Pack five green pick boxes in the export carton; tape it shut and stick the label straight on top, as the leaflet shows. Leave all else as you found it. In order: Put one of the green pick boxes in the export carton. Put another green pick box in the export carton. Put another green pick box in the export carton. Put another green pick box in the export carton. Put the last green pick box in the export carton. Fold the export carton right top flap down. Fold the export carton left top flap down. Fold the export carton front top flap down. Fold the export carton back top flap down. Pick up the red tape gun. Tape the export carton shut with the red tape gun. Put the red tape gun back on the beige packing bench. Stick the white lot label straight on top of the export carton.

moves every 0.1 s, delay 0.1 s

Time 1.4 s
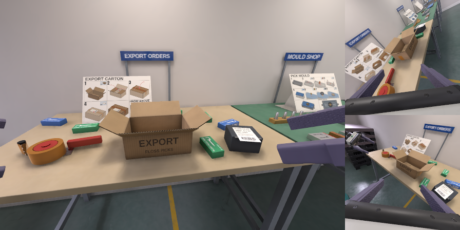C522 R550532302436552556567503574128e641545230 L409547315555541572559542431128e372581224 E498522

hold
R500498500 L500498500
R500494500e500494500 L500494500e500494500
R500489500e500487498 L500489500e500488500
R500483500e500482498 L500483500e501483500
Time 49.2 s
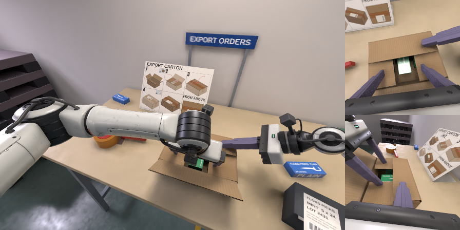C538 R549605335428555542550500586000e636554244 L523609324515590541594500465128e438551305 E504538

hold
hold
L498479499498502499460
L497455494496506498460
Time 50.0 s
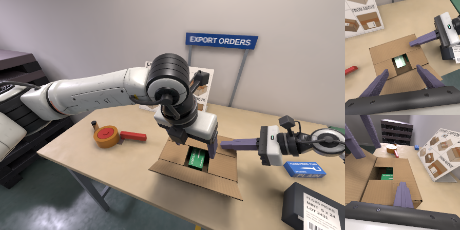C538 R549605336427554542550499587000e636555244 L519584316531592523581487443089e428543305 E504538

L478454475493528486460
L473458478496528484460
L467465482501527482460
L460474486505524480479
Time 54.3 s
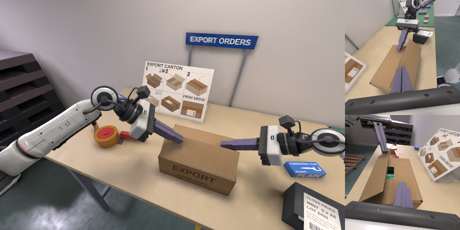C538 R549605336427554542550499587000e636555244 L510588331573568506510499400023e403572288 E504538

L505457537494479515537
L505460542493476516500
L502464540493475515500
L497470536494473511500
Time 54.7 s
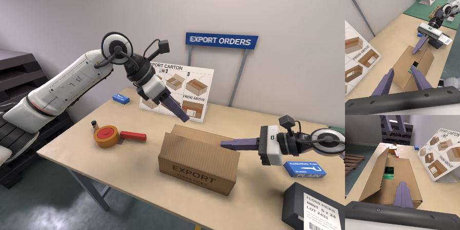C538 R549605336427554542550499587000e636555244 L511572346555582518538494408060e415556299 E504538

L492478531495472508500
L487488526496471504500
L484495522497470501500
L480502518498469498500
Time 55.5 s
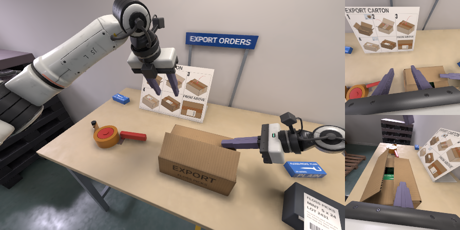C538 R550601336428555541550500587000e636554244 L497566364522588543596488475060e423541303 E504538

R494453516502501498540 L475508511498468495500
R482451515504502497540 L475508511498468495500
R472450513505503496540 L475509511499468496500
R468450511506503495540 L476508510499468496500
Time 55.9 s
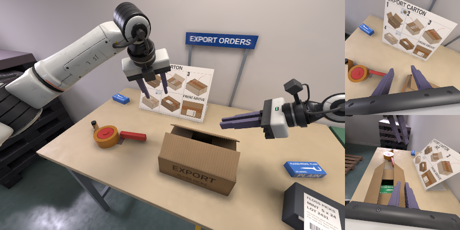C538 R544581342431556545552495586025e635548249 L486570369506588548595480523060e422542303 E504538

R468450511506503495540 L476508509499468496500
R468450511506504496540e484475528 L475508509498468496500
R467450511506504496540e481471528 L475509509498468496500
R467450511506503495533 L476513506499469497500
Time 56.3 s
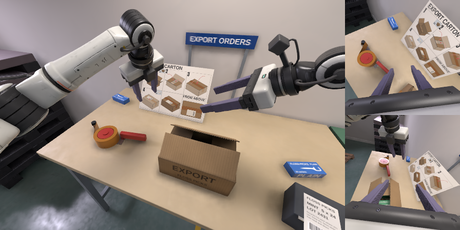C538 R530559347437556554555483582105e629539261 L475573373489589544572476566060e425542303 E504538

R468450511506503496500 L477518504498471499500e508499502
R468451511506503496500 L478525500497475502500e509501502
R467455511506503496500e483482515 L480534495496479505500e510503502
R464463511504503498500e465475522 L481546491494483509500e512508503
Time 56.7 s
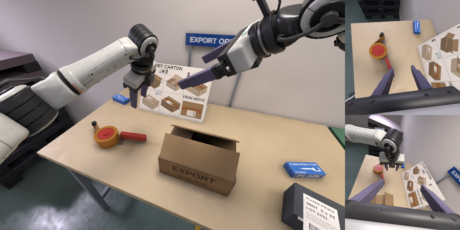C538 R516538352444555561557472577128e617526273 L465583374473590533539479590060e429543304 E504538

R461470513501503499500e462475521 L482551488492486511500
R456481513500502501500e461481520 L483556484491488512500
R454493513498501504500e462491519 L485554484491490512500
R451503514496500506500e461498519 L491533490494494508500
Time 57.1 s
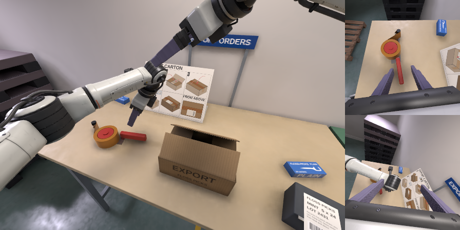C538 R495526357445555563560473575128e596515284 L457608367450586512519498598060e439552305 E504538

R448512514494499508500
R445518514493499509500 L500500500
R444521515492499510500
R444523515492499510500
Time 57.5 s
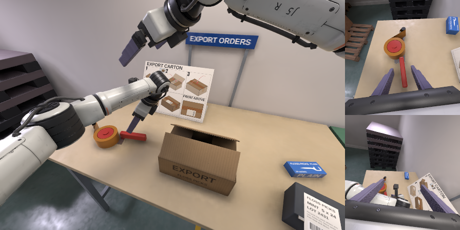C538 R475531363439555557561486578128e582516291 L456611367448585509517500598060e440553305 E504538

R448521514493499509500
R468513509496499506500
hold
hold
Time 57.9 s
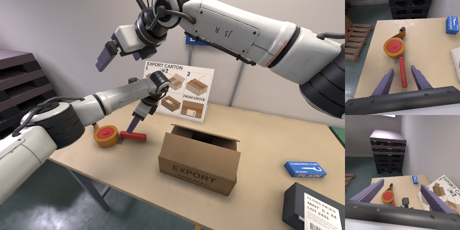C538 R457539367433554551561500579128e565523295 L456611367448585509518500598060e441553305 E504538

R501500500
L498503500
L492517501
L486531503
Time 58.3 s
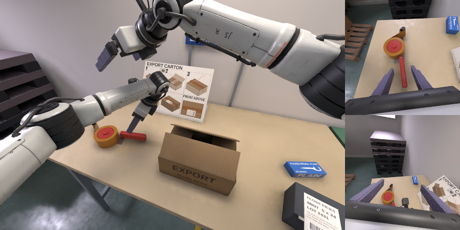C538 R457538367433553552561500579128e565523295 L455612367448585509518500598060e440553305 E504538

L484535503
L485531503
L486526503501500501500
L488521502501500501460
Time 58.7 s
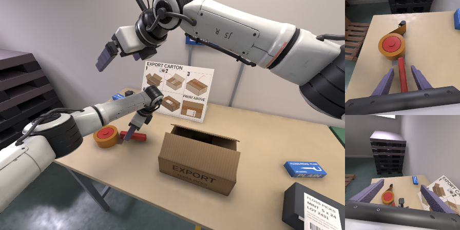C538 R457539367433553552561500579128e565523295 L448626368448585509517500598060e437559304 E504538

L493511501500500500460
L498503500500500499460
L500500500500500500460
L500500500500500500470
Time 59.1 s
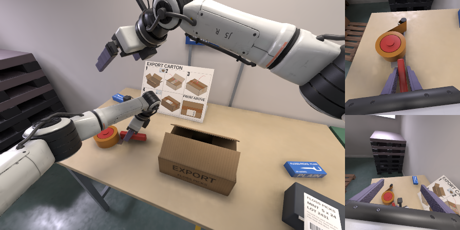C538 R457539367433553552561500579128e565524295 L446630368448585509517500599022e436562303 E504538

hold
L500498500
L499485499500502500500
L495472497500504500500
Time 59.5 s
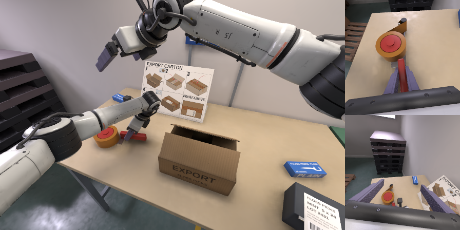C538 R457539367433553552561500579128e565523295 L446630368448585509518500598022e436562303 E504538

L485467491499511502500
L476470484499518504500
L469471479498523505500
L464470475497527505500
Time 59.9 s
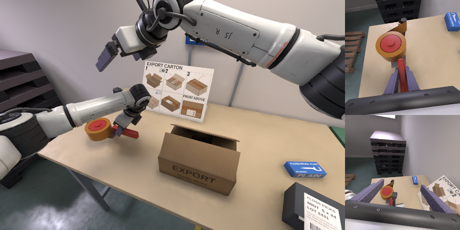C538 R457539367433553552561500579128e565524295 L439617363450584520538500592022e420557301 E504538

L462467473498529505500
L461466472498530505500
L462464475499529505500
L466459482503528504500
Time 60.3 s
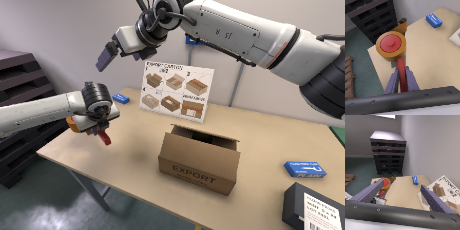C538 R457539367433553552561500579128e565524295 L421601350461582542579506562022e385548280 E504538

L470453489507526503500
L472447496510524501500
L479454500510518499500
L490474501507508500500
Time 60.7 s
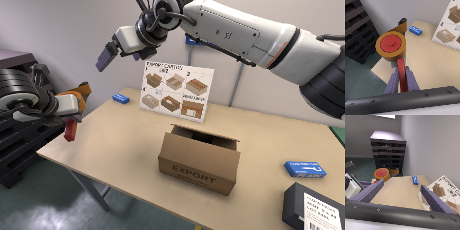C538 R457539367433553552561500579128e565524295 L410583348479577561595501532022e371543259 E504538

hold
L500499501
hold
R500499499 B498500497
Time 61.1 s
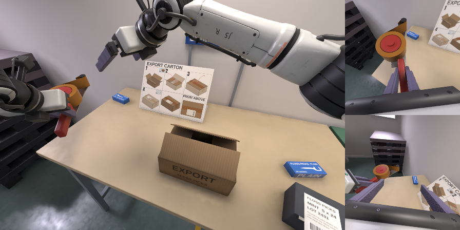C538 R457539367433553552561500579128e565524295 L409580348481575564596500529022e369542252 E504538

L500499500502500501500 B489500486
B477501470
R502498497 L502497498 B464501454
R502497497 L502496498 B455502443
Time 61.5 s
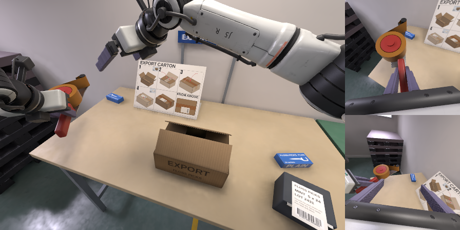C538 R457539367433553552561500579128e563523298 L409580348481575564596500529022e368542251 E504538

R502499499500501500500 B449503436
R501500499 B447504432
L500498500 B448503433
B453503440
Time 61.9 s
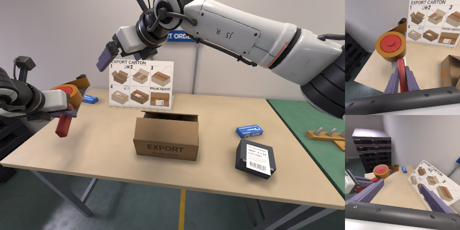C538 R458539368433553552561500579128e565523295 L409580348481574564596500529022e369542253 E504538

L500498500 B461502450
B472501464
R498501501 L498500501 B485500480
L498500501
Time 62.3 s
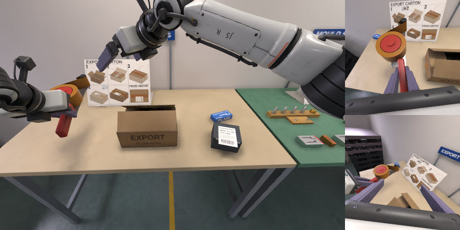C538 R458538368433553552561500579128e565523297 L409580348481574564596500529022e369542253 E504538

R498501502 L498500501
L499499500
hold
hold
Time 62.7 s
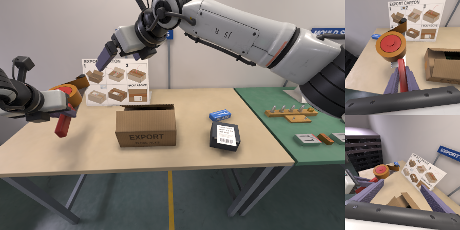C538 R457539367433553552561500579128e565523295 L409580348481574564596500529022e369542252 E504538

hold
hold
R515519514500506495500 L512481504500512508500
R529539528500512491500 L524463509500524514500
R531549531501512492500 L530455512500528517500
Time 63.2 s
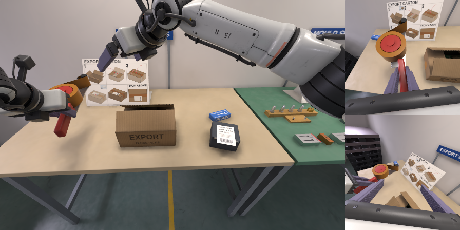C538 R460542370437555554564498577128e565523295 L411577348482574565598504522022e370542254 E504538

R523552526502509495500 L529458511500527518500
R507554517503502500500 L529461512501526518500
R491554509504496506500 L530464513502526517500
R477553500505491512500 L532468513502527517500
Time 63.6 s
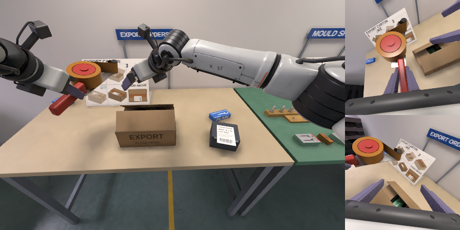C538 R468567382446556563572492569128e566536297 L425558354493573568591532475022e375536266 E504538

R471548494504489516500 L533470514503527518500e515484520
R479542494503492511500 L534474514504526518500
R491537497502497505468 L535476514504525518500
R497534499501501502500 L536480514504525519500
